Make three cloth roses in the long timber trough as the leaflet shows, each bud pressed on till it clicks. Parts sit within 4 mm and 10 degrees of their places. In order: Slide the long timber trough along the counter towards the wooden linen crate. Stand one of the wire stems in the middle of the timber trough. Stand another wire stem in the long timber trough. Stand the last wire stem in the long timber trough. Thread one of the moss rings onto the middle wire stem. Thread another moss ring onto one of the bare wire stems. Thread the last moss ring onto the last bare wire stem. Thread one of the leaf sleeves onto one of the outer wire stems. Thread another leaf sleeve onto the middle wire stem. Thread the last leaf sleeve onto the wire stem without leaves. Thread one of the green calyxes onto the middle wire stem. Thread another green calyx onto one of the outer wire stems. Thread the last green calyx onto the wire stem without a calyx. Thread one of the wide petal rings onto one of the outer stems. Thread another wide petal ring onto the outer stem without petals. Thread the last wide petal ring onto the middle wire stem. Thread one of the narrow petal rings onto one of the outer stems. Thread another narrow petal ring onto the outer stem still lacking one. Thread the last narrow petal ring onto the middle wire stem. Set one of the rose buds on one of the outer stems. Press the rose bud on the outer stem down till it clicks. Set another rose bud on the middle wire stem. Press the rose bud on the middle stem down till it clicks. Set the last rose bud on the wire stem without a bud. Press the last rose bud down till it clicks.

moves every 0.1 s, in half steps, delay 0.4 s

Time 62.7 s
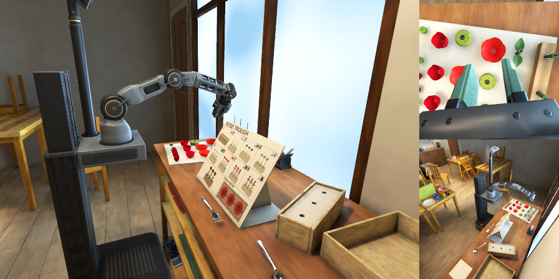C517 R516577627473578557591501542036e455515564

R563564532512582495500
R562562533510576494500
R550548534508558493500
R537532528506538494500
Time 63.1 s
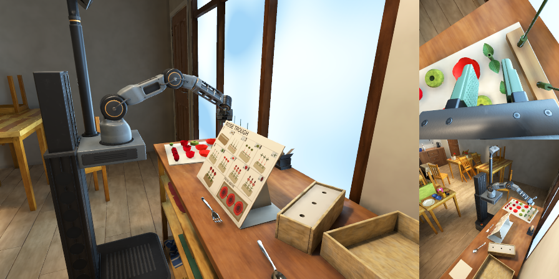C517 R528590634511570571599501484036e454515565

R520514517
R508504507501506498500
hold
R499498502
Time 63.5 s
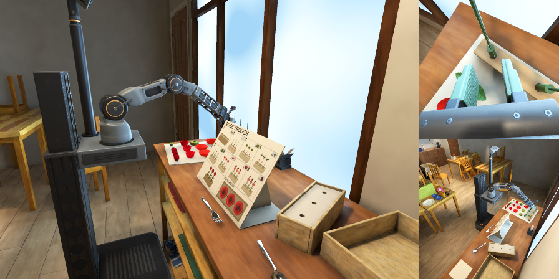C517 R538600641542565564583501445036e455524572

hold
hold
R510504515
R520508533
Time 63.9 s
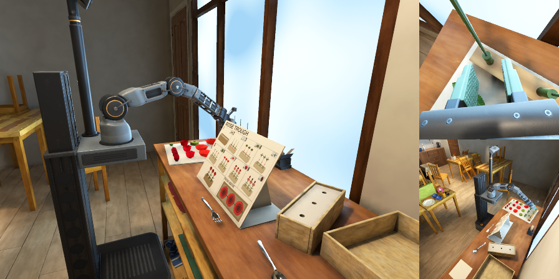C517 R539601642544564563582500443036e455525572

R524516542
R524518542
R520522533501498498500
R515524522
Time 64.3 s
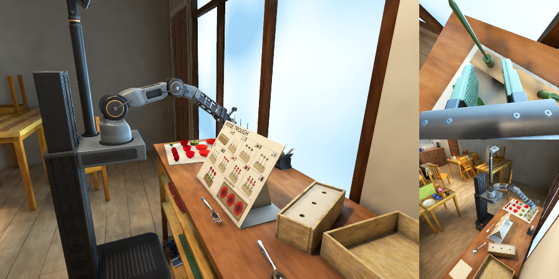C517 R541601645544564563582500443036e455530574

R508516509
R502506504
hold
R502500501500502500464
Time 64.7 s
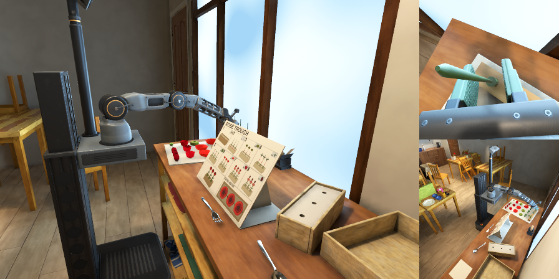C517 R545606651543564563582500443036e456547576

hold
R500500500
hold
hold
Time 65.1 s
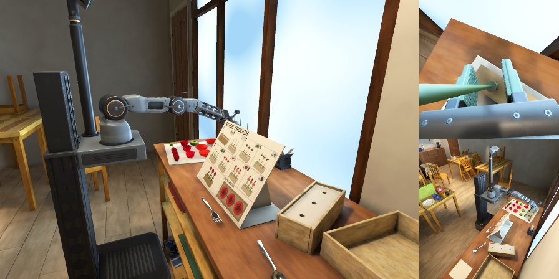C517 R545607652544564563582500443036e455550576

hold
hold
hold
R500476500
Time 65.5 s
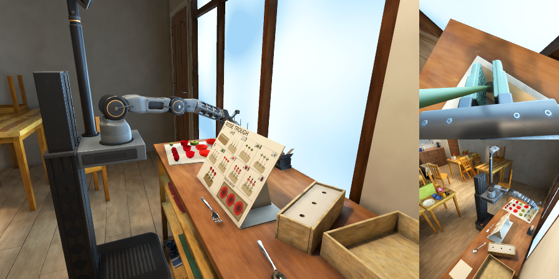C517 R545607652544564563582500443013e455550576

R499450497
R499428495
R496426486
R493422468
R488424445498502499500
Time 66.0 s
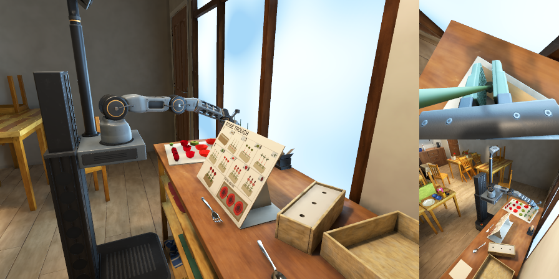C517 R546602652544564563582500443013e455545576

R484426424
R482430411499504502500
R481432406
R480434403499504502500
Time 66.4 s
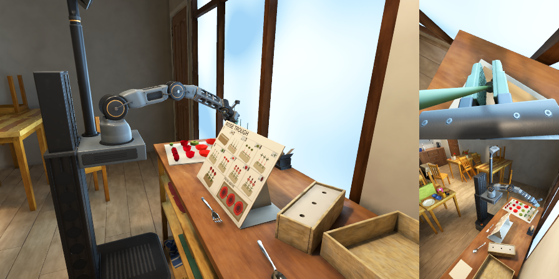C517 R544586646545564563582500442013e454524573

R482436404
R481436406500504500500
R482436404500504500500
R482434404
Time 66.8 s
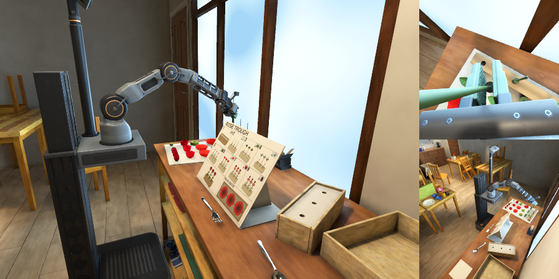C517 R541571627546564561580500440013e448503562

R482434407499502502500
R482434407499504502500
R484434405500504500500
R483436405500504500500
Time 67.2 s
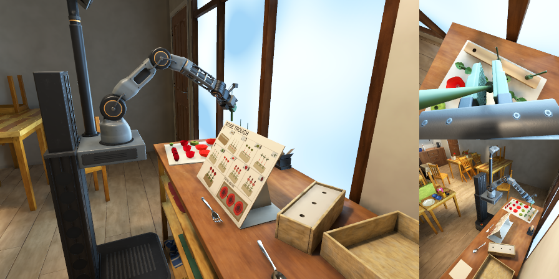C517 R537558607548564560578500438013e440489551

R485436406499504502500
R484440412499504502500
R488450428
R492466449500502500500
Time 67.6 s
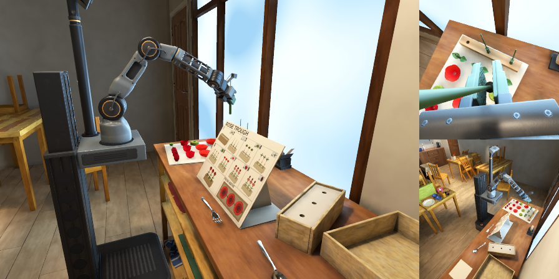C517 R534544587550564559577500436013e431480542

R499484474
hold
hold
R500500500
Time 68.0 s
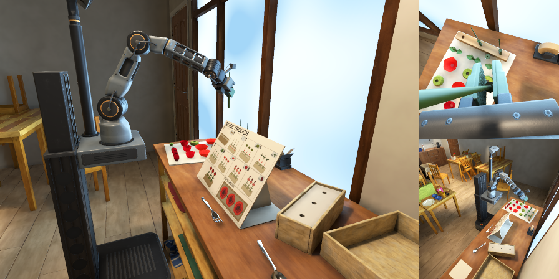C517 R531533572551564558575500434013e424475537

hold
B494500500
B482500500
B469500500
B458500498
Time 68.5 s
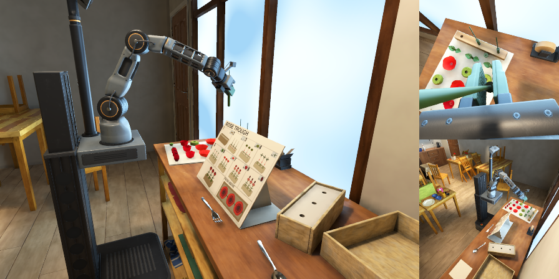C517 R531533571551564557575500434013e424475536

B449500498
B441500498
B435500499
B433500500
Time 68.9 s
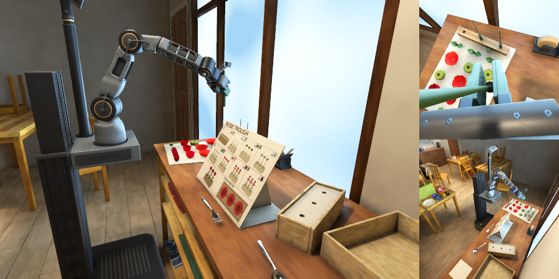C517 R520533567550564558575500434013e413475532

B434500500
B437500500
B442500500
B450500501
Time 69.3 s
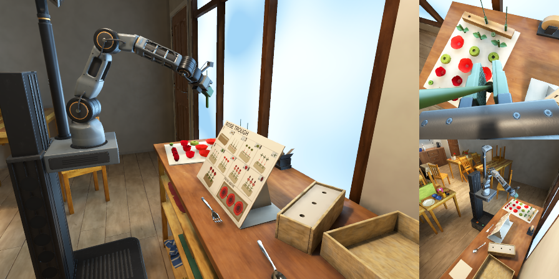C517 R500533558551564558575500434013e396475524

B461500501
B473500500
B485500500
B495500498
